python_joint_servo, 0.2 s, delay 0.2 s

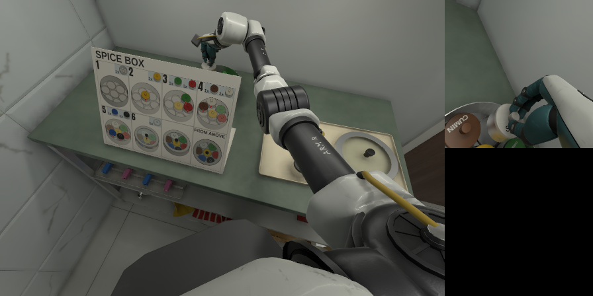R joints 66 15 34 -157 54 158, 764 -258 109, 13 1 -99, 99 9 13, 8, tips 15 34 124, 24 58 126, 7 56 125, -10 43 56, -22 42 51. Torso joints 287. Base. Camera 100 -31 591, 48 -22 -85, -37 -93 3
arm.servo_j([1.159, 0.270, 0.592, -2.745, 0.945, 2.756])
arm.gripper.move(0.008)
arm.move_thumb(0.015, 0.034, 0.124)
arm.move_index(0.024, 0.058, 0.126)
arm.move_middle(0.007, 0.056, 0.125)
arm.move_ring(-0.010, 0.043, 0.056)
arm.move_little(-0.022, 0.042, 0.051)
torso.move(0.287)
base.move(0.000, 0.000, 0.000)

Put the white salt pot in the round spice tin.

arm.servo_j([1.154, 0.260, 0.448, -2.705, 0.802, 2.688])
arm.gripper.move(0.000)
arm.move_thumb(0.016, 0.045, 0.120)
arm.move_index(0.022, 0.051, 0.123)
arm.move_middle(0.006, 0.051, 0.123)
arm.move_ring(-0.011, 0.042, 0.057)
